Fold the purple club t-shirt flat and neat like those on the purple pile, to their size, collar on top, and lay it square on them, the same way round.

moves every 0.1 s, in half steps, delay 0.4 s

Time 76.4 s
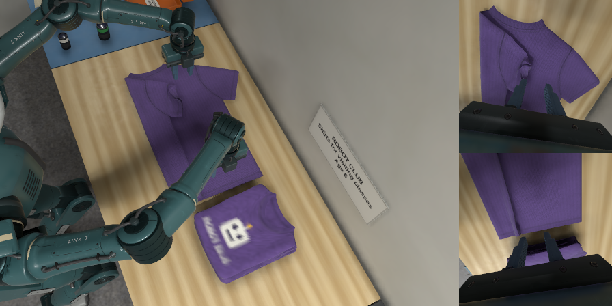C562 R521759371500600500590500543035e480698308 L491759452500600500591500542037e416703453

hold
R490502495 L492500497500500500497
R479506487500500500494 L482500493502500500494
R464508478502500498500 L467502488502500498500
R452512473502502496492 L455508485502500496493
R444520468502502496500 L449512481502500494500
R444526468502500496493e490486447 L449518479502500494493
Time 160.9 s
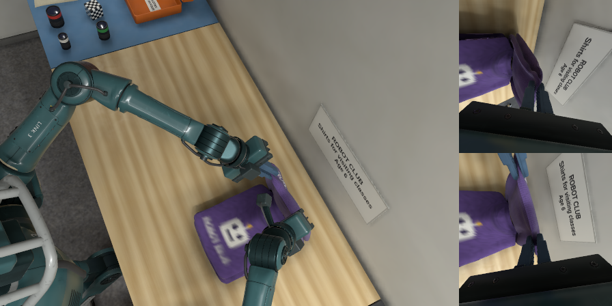C562 R564731329549569554565430530008e517708230 L550729358573568501565430530007e441682383

R469530484 L469528484502500498500
R469530486502500498500 L469528486502500496500
R471532486502500496500 L469530486
R471532486502500496500 L469532484502500496500
R471534486502500496500 L469534486
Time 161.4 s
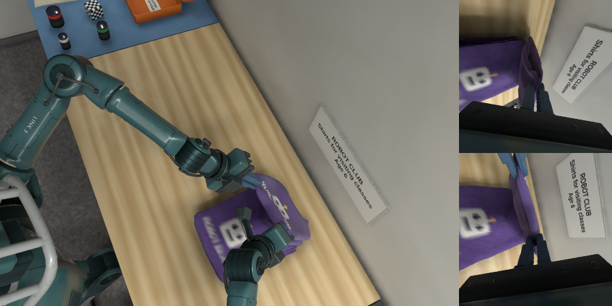C562 R555738325551566555563428529008e516710222 L542736354575566502563428529007e437681387

R471534486 L471534486500500496500
R471532486500500498500 L471532486500500496500
R471534486500500496500 L471532486502500496500
R473532486502500496500 L471532486e503512508
R473532488 L471532486502500498500e504512506
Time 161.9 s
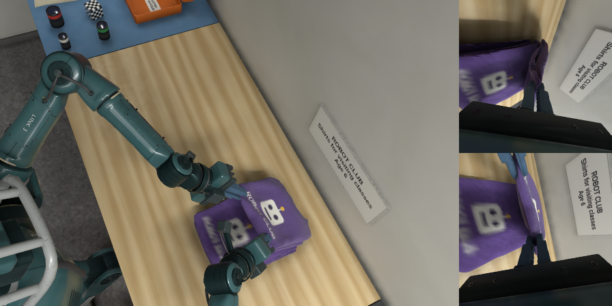C562 R547747322553564556561425528008e516714216 L533745350577563503560425528007e435682389

R471530488502500498500 L471530488502500498500e505514508
R471530486 L471528488e505518510
R473526486500500498500 L473526486500500498500e507518508
R473526488500500496500 L473526486502500496500e506516506
R473524488 L471522488
